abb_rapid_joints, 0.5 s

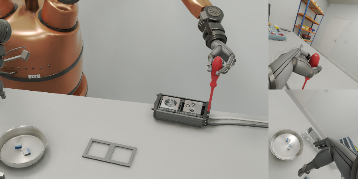R joints -34 57 -3 73 -55 39 67, 595 113 142, 0 0 -100, 100 0 0, 81, tips 13 -10 103, 18 89 104, 3 90 105, -11 90 102. L joints 103 54 72 71 26 22 -19, 425 712 216, 88 -38 -29, -40 -92 -1, 7, tips 17 -24 103, 15 -49 104, 6 -39 53, -9 -37 46. Torso joints 19. Camera 1452 640 987, -76 -12 -64, -16 99 0
T_ROB_R: MoveAbsJ [-33.6,56.8,-3.1,73.0,-55.1,39.0,66.6], vmax, fine, tool0;
T_ROB_R: g_MoveTo 80.6;
T_ROB_R: Set_thumb [12.5,-10.3,103.3];
T_ROB_R: Set_index [17.8,89.0,104.3];
T_ROB_R: Set_middle [3.3,89.6,105.3];
T_ROB_R: Set_ring [-10.6,89.9,102.2];
T_ROB_L: MoveAbsJ [103.3,54.4,71.8,70.9,26.3,21.6,-19.0], vmax, fine, tool0;
T_ROB_L: g_MoveTo 7.4;
T_ROB_L: Set_thumb [17.1,-24.4,103.0];
T_ROB_L: Set_index [14.9,-49.5,103.6];
T_ROB_L: Set_middle [5.6,-39.5,52.8];
T_ROB_L: Set_ring [-8.8,-36.6,46.5];
Set_torso [19.3];

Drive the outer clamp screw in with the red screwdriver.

T_ROB_R: MoveAbsJ [-33.6,56.8,-3.0,73.0,-55.0,39.1,66.5], vmax, fine, tool0;
T_ROB_L: MoveAbsJ [106.1,56.9,85.4,97.5,20.5,-41.6,-8.4], vmax, fine, tool0;
T_ROB_L: g_MoveTo 9.7;
T_ROB_L: Set_thumb [16.7,-23.2,103.0];
T_ROB_L: Set_index [14.9,-51.2,103.6];
T_ROB_L: Set_middle [5.6,-38.6,54.1];
T_ROB_L: Set_ring [-8.8,-35.6,48.1];
